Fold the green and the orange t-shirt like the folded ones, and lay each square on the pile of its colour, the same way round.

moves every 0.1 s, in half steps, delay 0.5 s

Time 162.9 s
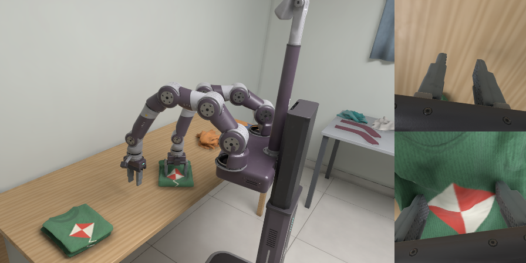C524 R486723606500600500598500517094e515602605 L442700549500600501414500551039e481586537

R510502498500466500500
R509502500500468500500
R507502499500470500500
R507502499499472502500
R507502499499472502500
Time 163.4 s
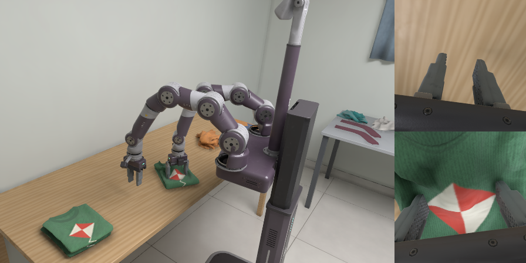C524 R487723606500600500588500548094e516601605 L442700549500600501414500551039e481586537

R509502500500474500500
R507502499500476500500
R505500498500480500500
R505498498500484500500
R504490500497490501500
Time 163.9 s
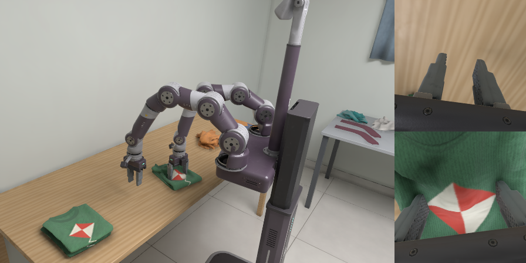C524 R489723605500600500572500569094e516601604 L442700549500600501414500551039e481586537

R504478502
R504460502500498500500
R502448501
R503442499
R503444499
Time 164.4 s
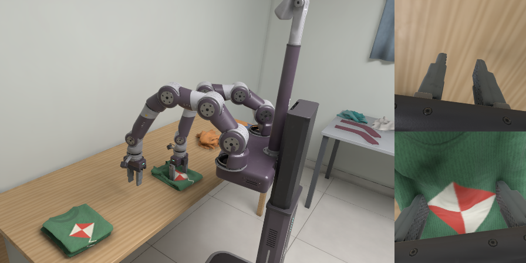C524 R490723605500600500559500581094e516600604 L442700549500600501414500551039e481586537

R502464501
hold
hold
hold
hold
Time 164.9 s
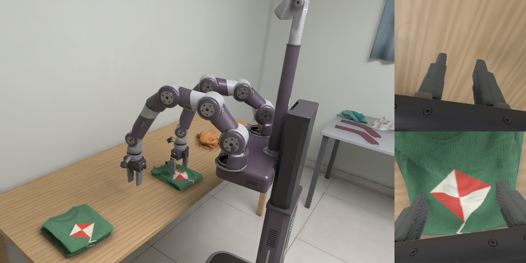C524 R490711605500600500558500581094e519591604 L442700549500600501414500551039e481586537

hold
R504498500
hold
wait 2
R503500503499504502500 L502498505500500500503
R502500505499508502495 L503500508500502500505
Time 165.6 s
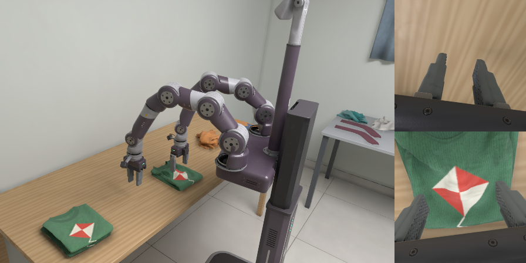C524 R490708605500600500558500581094e521588604 L442700549500600501414500551039e481586537

R500498509500514500500 L505500513
R499498513500520500500 L505498518
R499500517500526500500 L506498522500502500500
R499502522500532500495 L507500525500502500503
R499500523500534500500 L508502526500502500500
R499500523500536500500 L510502526
